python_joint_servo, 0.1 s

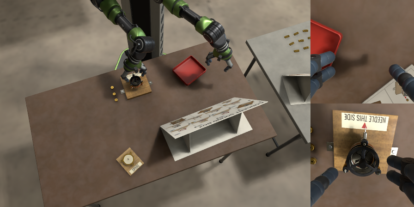R joints -54 15 76 -40 -96 -84, 412 116 123, 0 1 -100, -71 71 0, 67, tips 0 -43 146, 12 42 147, -12 42 147. L joints 57 -17 114 -14 -59 -158, 246 517 139, 0 0 -100, 25 97 0, 75, tips 0 47 145, 12 -45 147, -12 -45 147. Torso joints 828. Base. Camera 1039 414 1341, -38 -12 -92, -27 96 -1
right.servo_j([-0.941, 0.258, 1.334, -0.693, -1.680, -1.461])
right.gripper.move(0.067)
right.move_thumb(0.000, -0.043, 0.146)
right.move_index(0.012, 0.042, 0.147)
right.move_middle(-0.012, 0.042, 0.147)
left.servo_j([0.997, -0.300, 1.987, -0.238, -1.027, -2.765])
left.gripper.move(0.075)
left.move_thumb(0.000, 0.047, 0.145)
left.move_index(0.012, -0.045, 0.147)
left.move_middle(-0.012, -0.045, 0.147)
torso.move(0.828)
base.move(0.000, 0.000, 0.000)

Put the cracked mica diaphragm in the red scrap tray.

right.servo_j([-0.941, 0.260, 1.310, -0.691, -1.663, -1.447])
right.move_thumb(0.000, -0.043, 0.145)
right.move_middle(-0.012, 0.042, 0.146)
